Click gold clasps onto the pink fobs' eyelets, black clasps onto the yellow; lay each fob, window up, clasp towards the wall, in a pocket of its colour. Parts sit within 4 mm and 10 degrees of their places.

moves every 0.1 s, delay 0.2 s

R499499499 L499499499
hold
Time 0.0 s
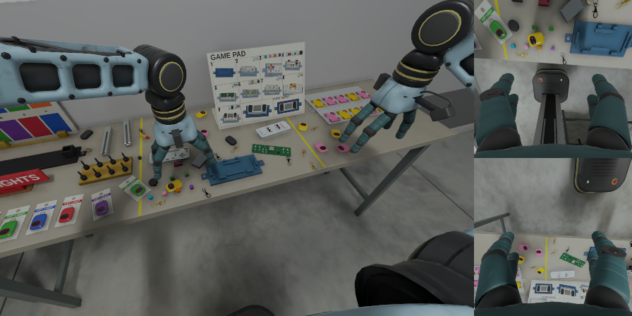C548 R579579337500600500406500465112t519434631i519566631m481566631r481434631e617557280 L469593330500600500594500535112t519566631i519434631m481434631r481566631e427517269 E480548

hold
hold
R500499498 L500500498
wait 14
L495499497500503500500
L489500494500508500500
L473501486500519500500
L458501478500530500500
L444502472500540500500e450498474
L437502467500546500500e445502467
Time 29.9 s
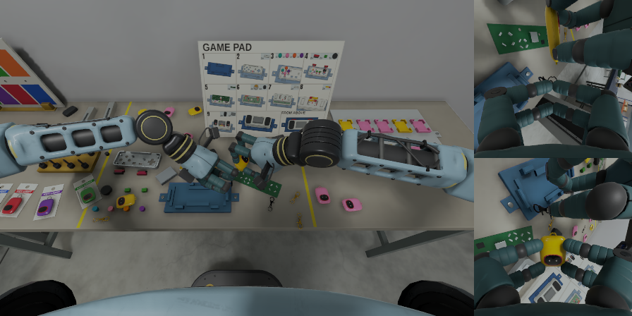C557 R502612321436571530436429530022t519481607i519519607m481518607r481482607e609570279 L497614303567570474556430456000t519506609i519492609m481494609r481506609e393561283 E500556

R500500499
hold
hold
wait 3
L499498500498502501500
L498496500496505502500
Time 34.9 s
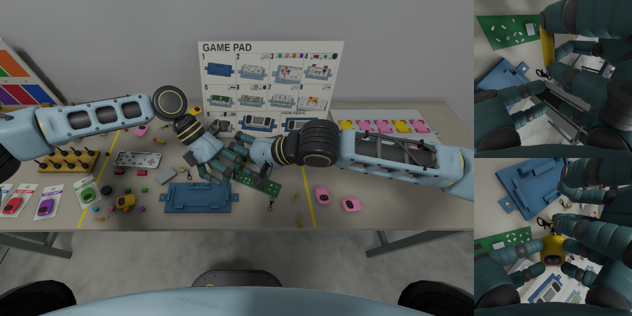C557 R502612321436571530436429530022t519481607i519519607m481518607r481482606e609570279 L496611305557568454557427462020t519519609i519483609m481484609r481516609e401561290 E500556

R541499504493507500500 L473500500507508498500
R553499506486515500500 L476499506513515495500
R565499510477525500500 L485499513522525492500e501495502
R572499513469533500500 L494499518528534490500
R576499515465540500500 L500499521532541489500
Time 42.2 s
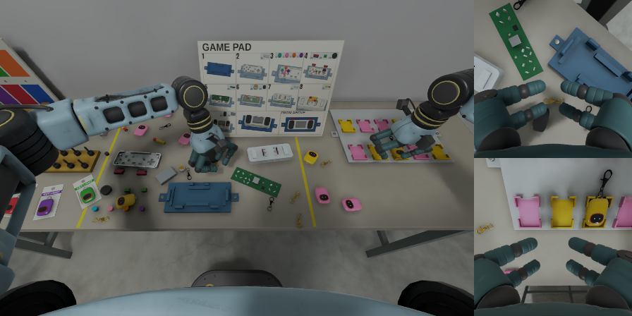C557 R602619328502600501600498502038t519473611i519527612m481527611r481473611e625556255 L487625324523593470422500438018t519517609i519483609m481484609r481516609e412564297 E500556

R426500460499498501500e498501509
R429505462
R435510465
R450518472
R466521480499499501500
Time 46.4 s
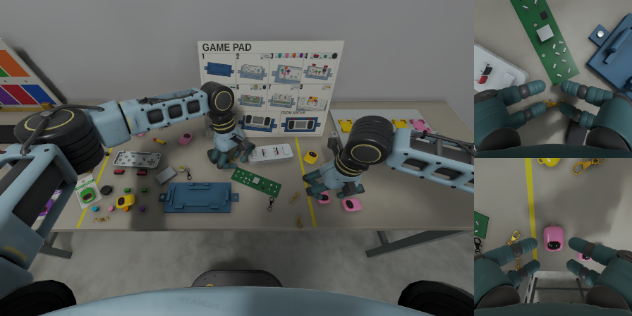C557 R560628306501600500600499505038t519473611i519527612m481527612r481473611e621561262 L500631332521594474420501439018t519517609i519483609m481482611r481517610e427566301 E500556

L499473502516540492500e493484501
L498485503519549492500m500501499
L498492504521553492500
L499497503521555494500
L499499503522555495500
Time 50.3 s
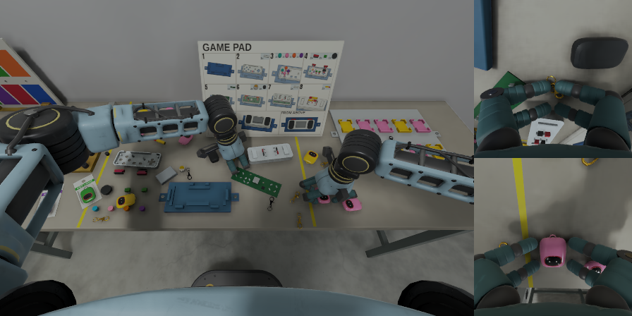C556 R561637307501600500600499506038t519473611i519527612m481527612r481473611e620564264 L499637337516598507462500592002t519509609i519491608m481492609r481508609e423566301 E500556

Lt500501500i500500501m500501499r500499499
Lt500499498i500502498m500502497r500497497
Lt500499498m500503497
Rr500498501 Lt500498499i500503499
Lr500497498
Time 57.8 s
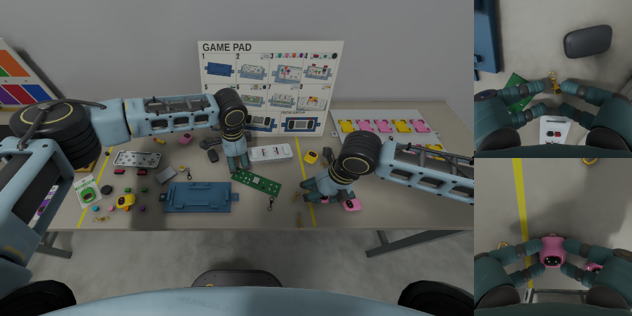C556 R561637307501600501600499506022t519481607i519519607m481518606r481481607e621564263 L500635336506600501479500598017t518517609i519483609m481484609r481516609e429565302 E500556

L499503500
hold
Lt500496501i500504501m500505500r500495500
hold
Lt500496501i500504501m500505500r500495500
L500502499t500496501i500504501m500505500r500495500
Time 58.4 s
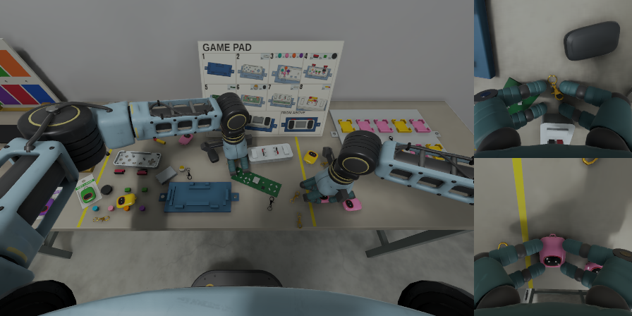C556 R561638307501600501600499506022t519481607i519519607m481518606r481481607e621564264 L500638336504600501480500598011t518513608i519486608m481487609r481513609e431566302 E500556

Lt500496501i500504501m500505500r500495500
Lt500496501i500504501m500505500r500495500
Lt500496501i500504501m500505500r500495500
Lt500496501i500504501r500496500
Lt500501500i500500501m500501499r500499499
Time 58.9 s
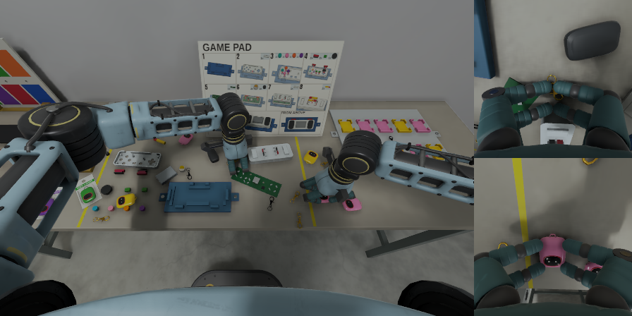C556 R561638307501600501600499506022t519481607i519519607m481518606r481481607e621564264 L500638336504600501480500598000t518507608i519492608m481493609r481507609e431566302 E500556

Lt501500499i500502498m500503497r500497497
hold
Lt500498499i500503498m500504497r500496497
Lt500498500i500503499
hold
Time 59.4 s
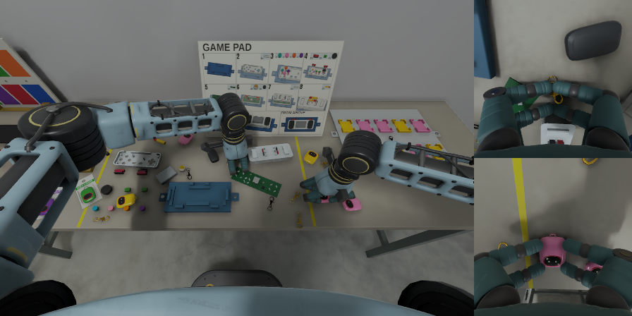C556 R561637307501600501600499506022t519481607i519519607m481518606r481481607e621564264 L500638336504600501480500598000t519507607i519492608m481494609r481506609e431566302 E500556

hold
L500500500500500500500
hold
hold
hold
Ri500484488
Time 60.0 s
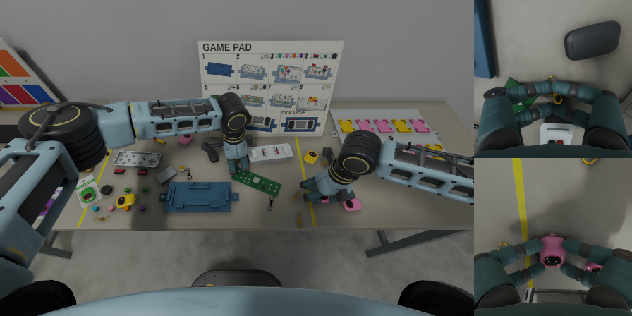C556 R561637307501600501600499506022t519481607i519519607m481518606r481481607e621564264 L500638336504600501480500598000t519506608i519492608m481494609r481506609e431566302 E500556

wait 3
Lt500499500m500502498r500498498
Lt500502500i500499499m500499499r500502499
L499501500t500507501i500495501m500493500r500507500
L499502500500500499500t500510501i500492501m500489501r500511501
Lt500510502i500491502r500509501
Lt500508501i500492501m500494500
Lt500507502i500493502m500498500r500502500
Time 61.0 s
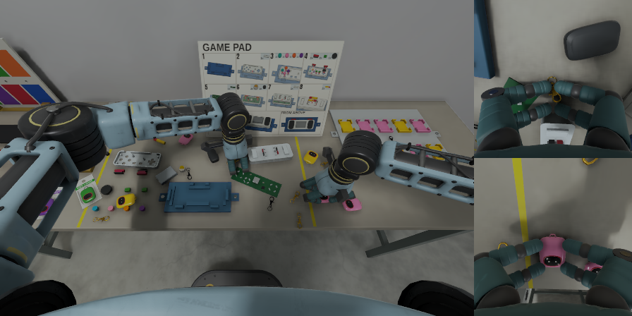C556 R561638307500600501600499506022t519480607i519519607m481518606r481481607e621564264 L500638336504600501480500598005t519511608i519490608m481489609r481511609e431566302 E500556

Li500494502
L500501499
L500500499
Lt500500501i500501500m500503498r500497498
L499499500t500498500i500504499m500504498r500496498
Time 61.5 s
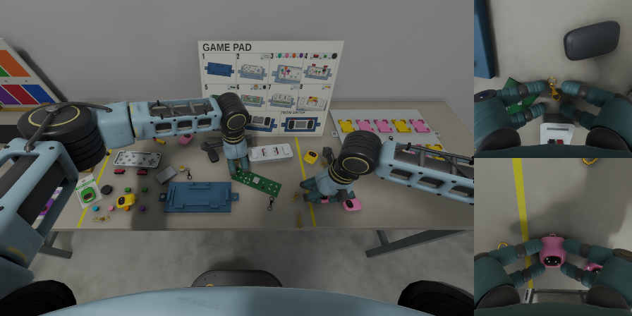C556 R561638307501600501600499506022t519481607i519519607m481518606r481481607e621564264 L500638336505600501480500598020t519518608i519482608m481483609r481517609e431566302 E500556

L499497500
L499490500t500498499
L500483500t500500501i500499501m500497501r500503501
L500478499
L500478499
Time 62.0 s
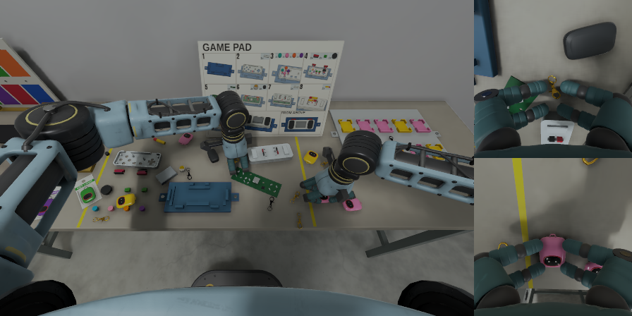C556 R561637307501600501600499506022t519481607i519519607m481518606r481481607e621564263 L500635336505600501480500598015t519516608i519485608m481486608r481513608e430565302 E500556

L500485499
L500492500
hold
Rt500508496
hold
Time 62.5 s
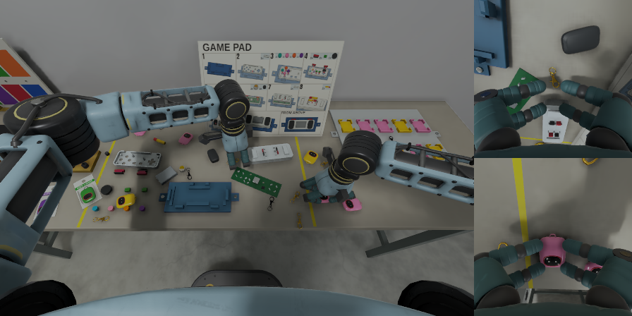C556 R561637307501600501600499506022t519481607i519519607m481518606r481481607e621564263 L500629336505600501480500598017t519517609i519484609m481483609r481516609e429562303 E500556

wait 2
R500503499 L499497499
R500502499 L499493499500501500500
R500500499 L499484498499505498500
R500497499 L499477497499511495500
R499488499 L498477495498522490500
R499478499 L496482493498531485500
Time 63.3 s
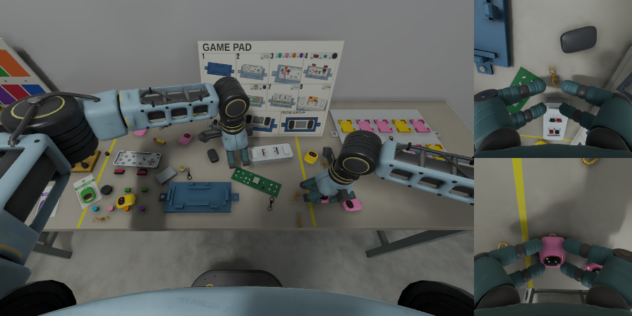C556 R561637307501600501600499506022t519480607i519519607m481518606r481481607e621564263 L500627336506600501482500598017t519517609i519484609m481483609r481517609e428561302 E500556

R499464499 L496496492499534483500
R499455498 L497509493500531484500e481511492
R499453499 L498517495500521489500e489511494
R500459499 L498518497500512494500e495510496
R499472499 L499512498
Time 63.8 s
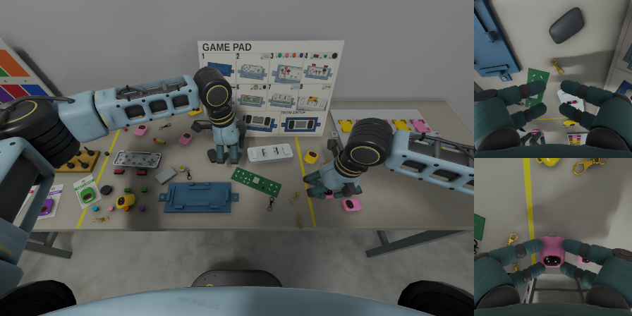C557 R561625307501600501600499506022t519480608i519519607m481517606r481481607e622560262 L500623333525597492526501597017t519517609i519484609m481483609r481517609e419563299 E500556

R499484499
L499502499
R499497499
hold
hold
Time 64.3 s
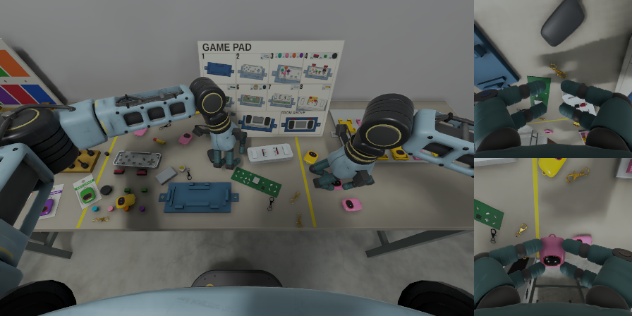C557 R561616306501600500600499506022t519480608i519519607m481517606r481481607e622558262 L499627332527596490533500595017t519517609i519484609m481483609r481517609e419565299 E500556

hold
hold
R500500499
hold
R500500500i500484486
R500500500
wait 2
L501502498
L502505498500501499500
L503512497501502499500
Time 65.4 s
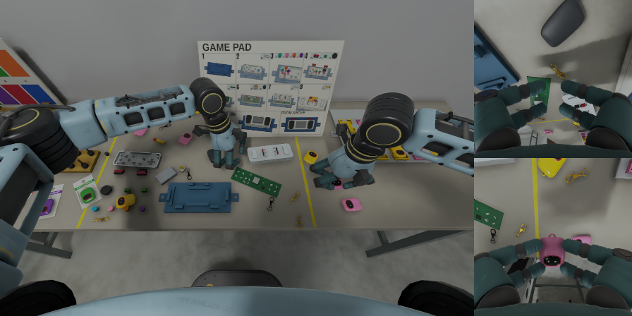C557 R561616307501600500600499506022t519480608i519519607m481517606r481482607e622558262 L499627332527596490532500595017t519517609i519484609m481483609r481517609e419565299 E500556

L503519497
L502522497
L501522498
L500515499
L499509499
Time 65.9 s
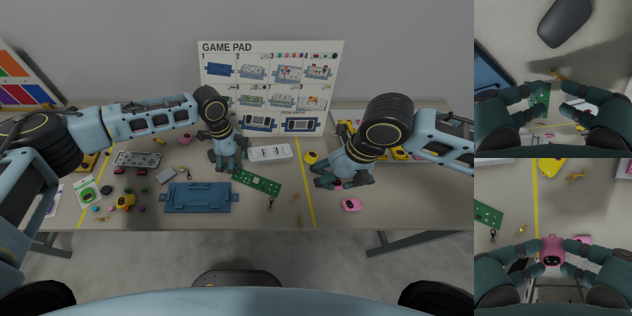C557 R561616307501600500600499506022t519480608i519519607m481517606r481482607e622558262 L501632332528596490534500594017t519517609i519484609m481483609r481517609e420568299 E500556

L499504498
hold
hold
Lt500496501i500504500m500504500r500495500
hold
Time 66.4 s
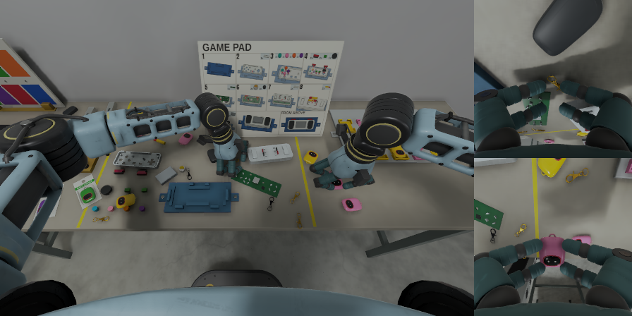C556 R561616307501600500600499506022t519480608i519519607m481517606r481482607e622558262 L501636332528596491534499594016t519516608i519484609m481483609r481517609e420570298 E500556

Li500504500m500504500
Lt500496501i500504501m500504500r500495500
Lt500496501i500504501m500504500r500495500
Li500504501m500504500
Lt499496501i500504501m500504500r500495500
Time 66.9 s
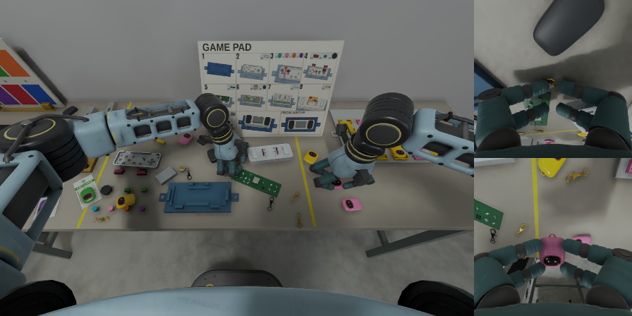C556 R561616307501600500600499506022t519480608i519519607m481517606r481482607e622558262 L501636332528596491534499594007t519511608i519488608m481488609r481512609e420570298 E500556

Lt499501501i500504501m500504500r500496500
Lt500502501i500504501m500504500
Lt501500500i500501500m500501499r500499499
Lt500497500i500501499m500502498r500498498
Lt500497500
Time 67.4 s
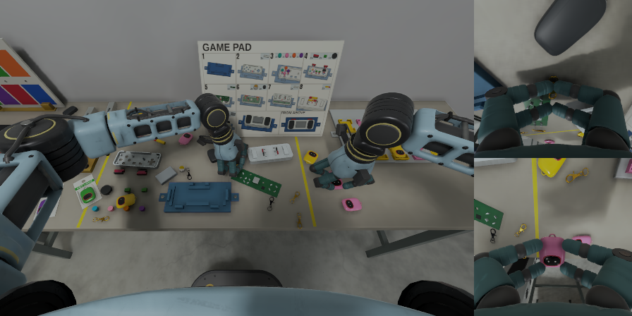C556 R561616307501600500600499506022t519480608i519519607m481517606r481482607e622558262 L501636332528596491534499594000t518509608i519494608m481493609r481506609e420570299 E500556

hold
hold
hold
R499498499 L499498499
R499495499500499500500 L499493499
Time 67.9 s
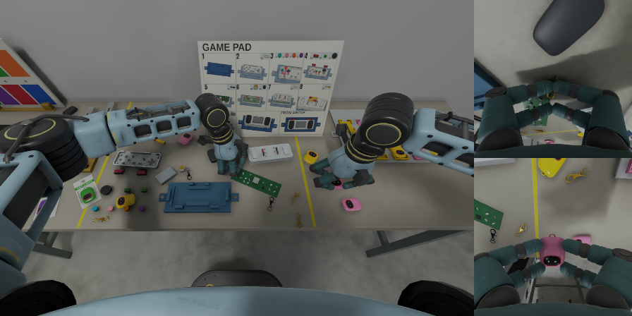C557 R561616307501600500600499506022t519480608i519519607m481517606r481482607e622558262 L501636332528596491534499594000t519507608i519493608m481493608r481506608e420570298 E500556

R496491500501494502500 L499479499499499500500
R491488501502486504500 L499465498499497500500
R483489503504474507500 L498454496495487500500
R477492505507462509500 L495450493491476500500m500502499r500498499e487478500
R471496507510453510500 L493456491486462500500r500497498
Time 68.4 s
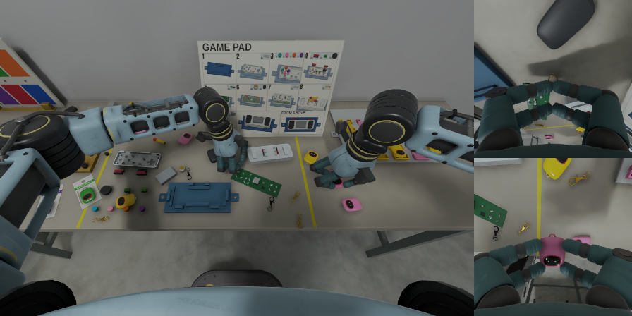C557 R560613307499600501599501512022t519480608i519519607m481517606r481482607e622557262 L501631331528596490533500594000t519507608i519493608m481493608r481506608e419568298 E500556

R469498507513449511500 L492467489482452500500
R468499507516447510500 L491481487479447501500i500503499
R468500508518447510500 L491491487477445501500
R468500508521448508500e498502503 L491497487475445502500e482500491
R467500508523449508500e498502504 L491499487474445502500m500503499e484500491
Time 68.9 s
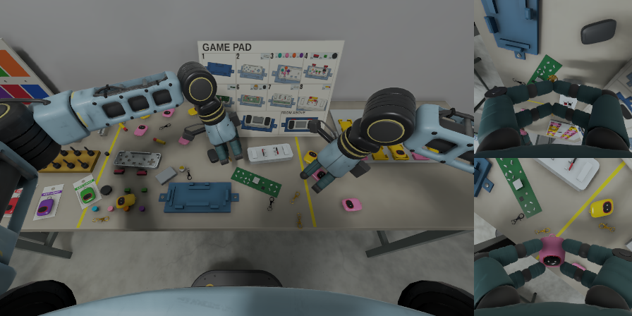C557 R548611310482598509570507571022t519480608i519519607m481517606r481482607e622558263 L498614328534593488479519596000t519507608i519493608m481493608r481505608e413562297 E500556

R467500508525450506500t500509495m500488492 L491500487473445503500t500498499e484500491
R468500508527451506500 L491500486472446503500e484502490
R468500508529452504500 L491500487471446503500e483501489
R468500508532453504500 L491500487471447504500
R468501507534454502500 L491500487469447504500m500503498
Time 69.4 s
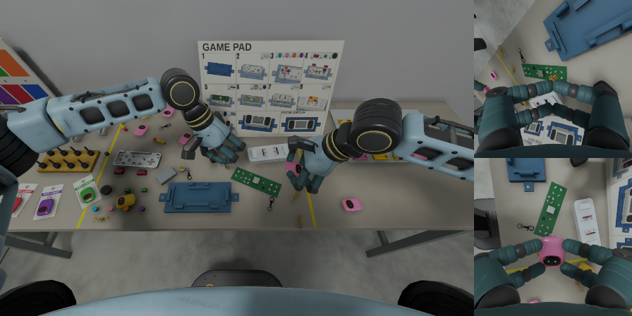C557 R532611315459589520495476597022t519480608i519519607m481517606r481482607e620560265 L495613322543589484416546530000t519506609i519493609m481493609r481505608e404562292 E500556

R468501507535456502500 L491500486468448505500
R470501507534460501500 L491500486467449505500
R473500507532466500500 L491500487467450506500e486498489
R481500504524476500500 L491500487466450506500e485495488
R488500502516485500500 L491500487465451506500
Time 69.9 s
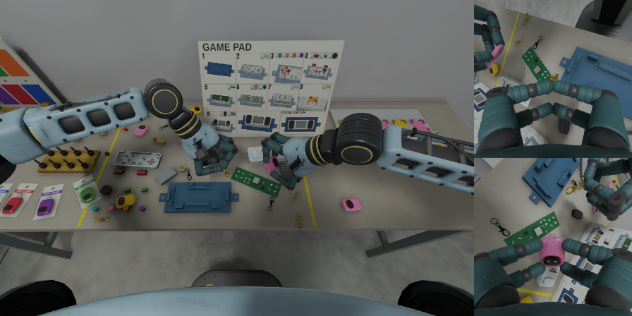C557 R519612319441576528444437554022t519480608i519519607m481517606r481482607e618564268 L491613317551584481424533444000t519506609i519493609m481493609r481505608e397562287 E500556

L491500486464452507500
L491500486463452507500
L491500487462453507500
L492500487461454508500
R499499499 L492500486460455508500e490496489
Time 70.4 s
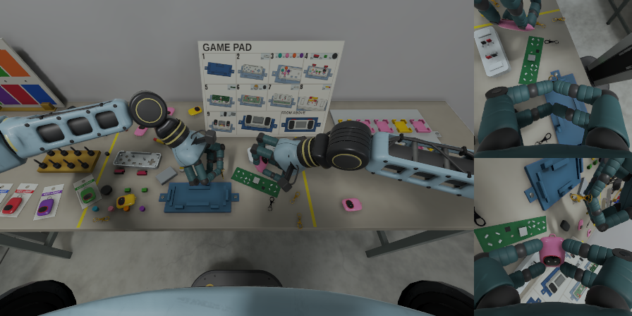C557 R514612320436571530436429530022t519480608i519519607m481517606r481482607e618565269 L488614311558578478483485403000t519506609i519493609m481493609r481505608e391561281 E500556

R498499499 L494500486461456508500
R491499500 L500501486464461508500
R483500500 L509501486469468507500
R473500501 L520501487479479504500
R468500501 L527501489489489502500
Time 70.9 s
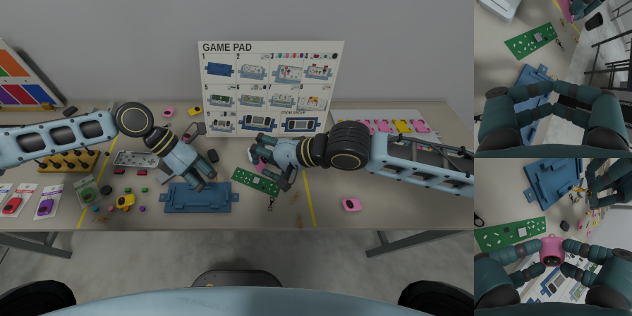C556 R513612320436571530436429530022t519480608i519519607m481517606r481482607e616566271 L486614306565572475543438435000t519506609i519493609m481493609r481505608e388560278 E500556

R471499500 L527501494
R479499500e485504517 L522499499
R488499499 L514498502500500500500
L508497504
hold
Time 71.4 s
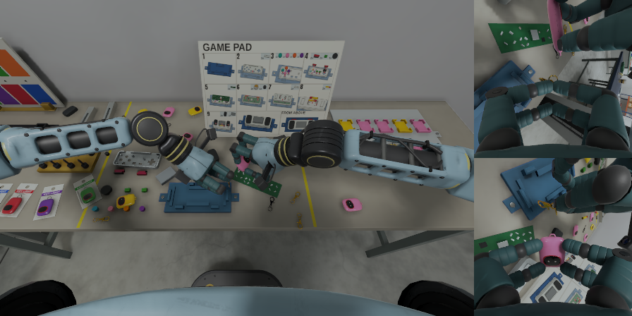C557 R502612321436571530436430531022t519480608i519519607m481517606r481482607e609570278 L495614303567570474553431451000t519506609i519493609m481493609r481505608e392561282 E500556

hold
L500499500500499500500
hold
L500500499
hold
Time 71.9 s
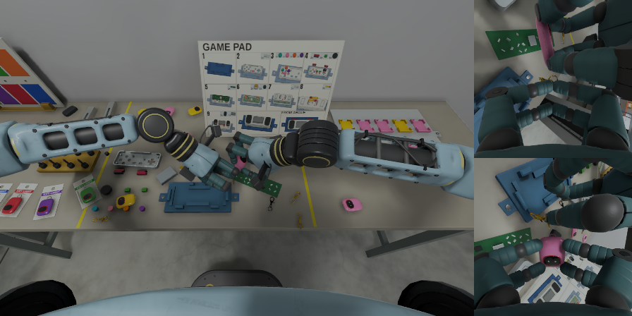C557 R501611321436571530436429530022t519480608i519519607m481517606r481482607e608569280 L497613304567570474553431451000t519506609i519493609m481493609r481505608e393561284 E500556

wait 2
L499499499498503501500
L498497500496505502500
L497496502492509504500e515497514
L498495503490511505500
L500496504492509504500
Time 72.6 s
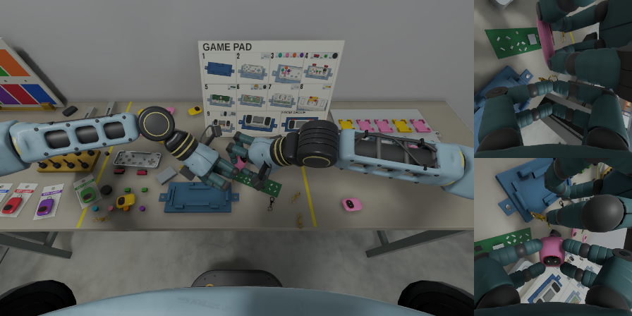C557 R501611321436571530436429530022t519480608i519519607m481517606r481482607e609569280 L497613304565570471553430452000t519506609i519493609m481493609r481505608e394561285 E500556

L501497505
L502498505498502501500
hold
L502499502
hold
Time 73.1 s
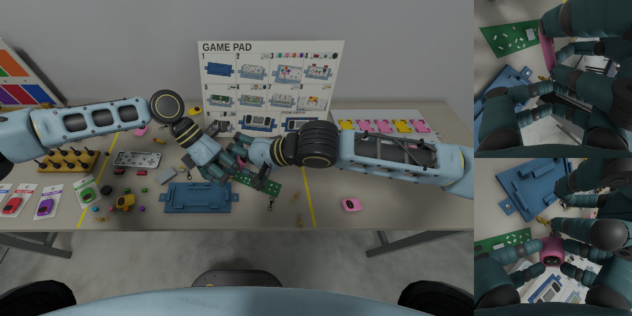C557 R501612321436571530436429530022t519480608i519519607m481517606r481482607e608569280 L496612306558569457551428453000t519507609i519493609m481493609r481505608e400561290 E500556

L501499501
hold
hold
hold
Lt500497498i500505497m500505497r500495497
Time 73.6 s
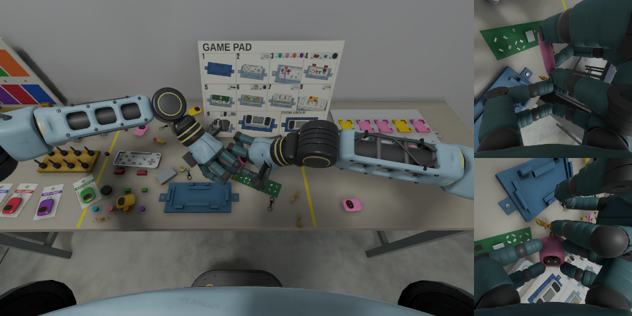C557 R501612321436571530436429530022t519480608i519519607m481517606r481482607e608569280 L497612306558569457551428453000t519507609i519494609m481493609r481505608e401561290 E500556

L500499500499500501500t500495496i500507495m500507495r500493495
L501498500496499502500
L501497501494499503500m500507495r500493495
L502497502495499503500
L503498504496499502500
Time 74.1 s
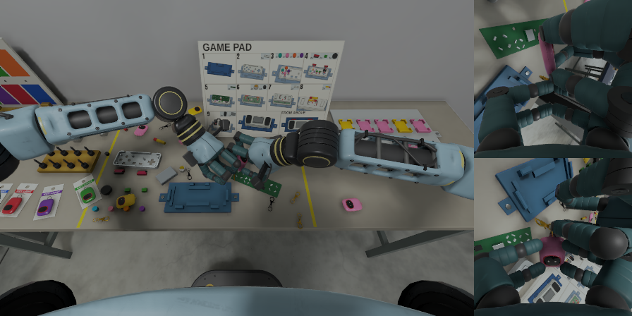C557 R501612321436571530436429530022t519480608i519519607m481517606r481482607e609569280 L497611306557569455553427456000t519506609i519494608m481494608r481505608e402560291 E500556

Lr500493495
L502499504
hold
hold
hold
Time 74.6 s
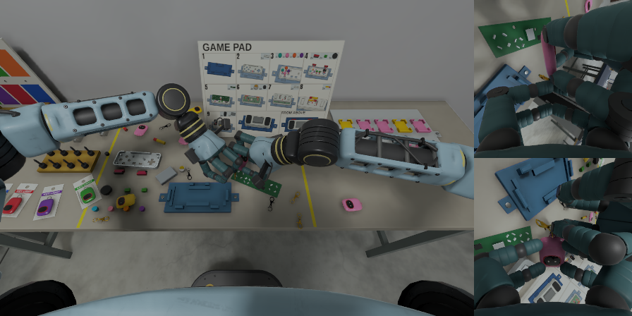C557 R501612321436571530436429531022t519480608i519519607m481517606r481482607e609569279 L497611307556568453554427459000t519506609i519494608m481494608r481505608e403561292 E500556

Ri500484485m500488493r500514490 L501499501
L500499500
L499499497
L498499496
L498499496t500499498i500503497m500503497r500497497
Lt500506500i500495500m500495500r500505500
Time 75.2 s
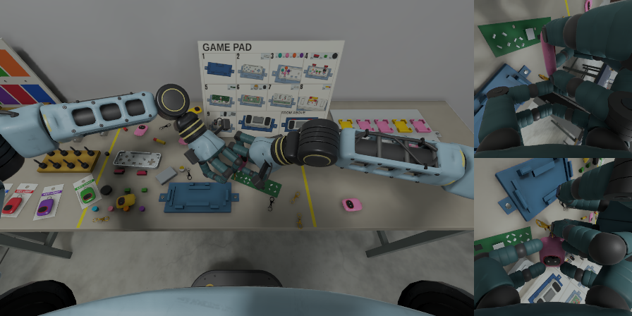C557 R501612321436571530436429531022t519480608i519519607m481517606r481482607e609569279 L497611306557568453554427459000t519506608i519494608m481494608r481505608e402561291 E500556

Lt500510501i500490501m500490501r500511501
Lt500510501i500490501r500511501
Lt500508501
Lt500505500
Lt500503500
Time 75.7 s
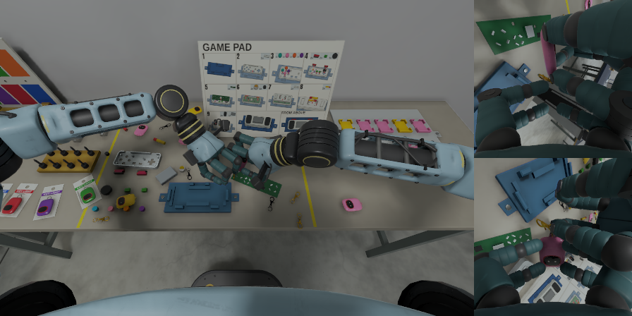C557 R501612321436571530436429531022t519480608i519519607m481517606r481482607e609569280 L497611306556568453555427459014t519515609i519486609m481486609r481514609e402561291 E500556

L500499499
R500500500 L499499496
R501500501 L497499493
R503499503 L494499489t500499500
R506499505 L491499487t500498500
R515499505 L482499489
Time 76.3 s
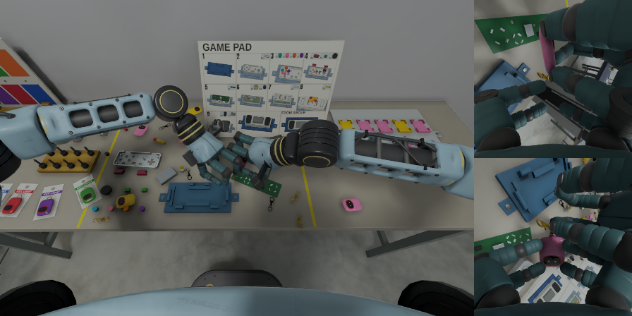C557 R501612321436571530436429531022t519480608i519519607m481517606r481482607e608569280 L496611305556568453555427459020t519519609i519484609m481484609r481517609e401561291 E500556

R526499504499501500500 L472499492500501501500t500505500i500493500m500493500r500507500
R541499504494506500500 L458499495502500505500t500509502i500489502m500489502r500511502
R553500506488512500500 L446499496505499511500t500509502e472485474
R564500509480521500500 L435499496509498518500t500505502r500506502e470479469
R572499512474528501500 L428499495511497523500e470479464
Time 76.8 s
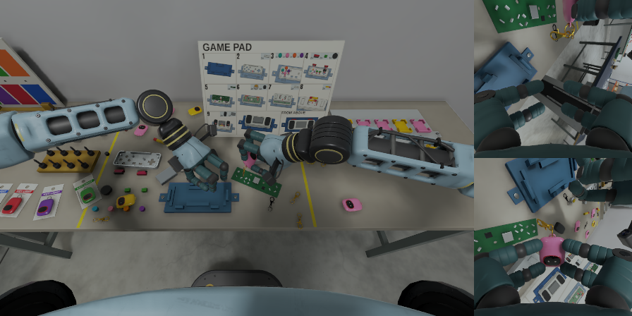C557 R509611323437571530437430533022t519480608i519519607m481517606r481482607e614567274 L487611301555569454556428459027t519522610i519479610m481479610r481521610e394560285 E500556

R577498514470534500500 L423498495513497527500e471481460
R578498515469537500500 L421499495514496528500e474485458
R579498515470539499500 L420503495515496529500
R579499515471540498500 L421510495516496529500
R580499515472541498500 L427522494515496527500
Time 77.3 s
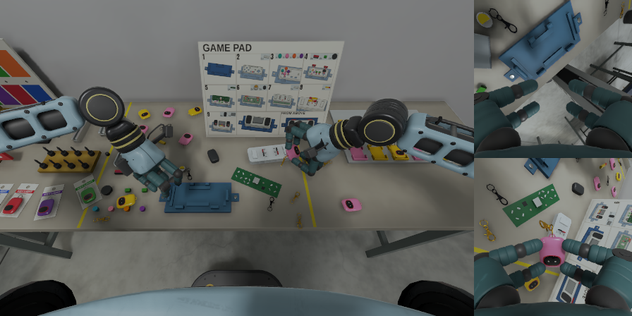C556 R543612329449582525465453581022t519480608i519519607m481517606r481482607e624558259 L453612300529591471578460452038t519527612i519473611m481473611r481527612e379551264 E500556

R580499515474542497500 L437532495513496523500
R579499515476543496500 L456535496509497517500
R579499515477544495500 L474532497506499510500
R580499516478545494500 L488522498503500505500
R580500516480546493500 L495512499
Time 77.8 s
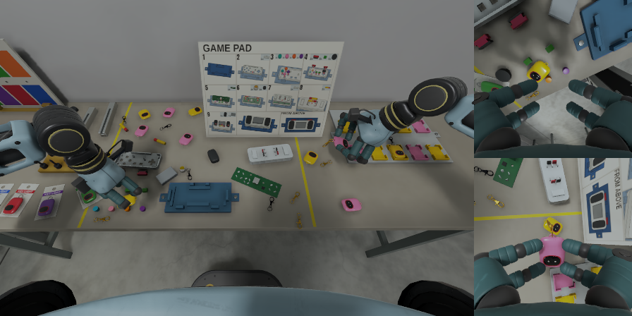C556 R577612336464592517521490597022t519480608i519519607m481517606r481482607e625556255 L426623299499600490588496453038t519527612i519473611m481473611r481527612e374553251 E500556

R580499515482546492500
R579499515484546491500
R579499515486547490500e490499526
R578500515487547489500e486497532 L500500499
R576501515489546489500
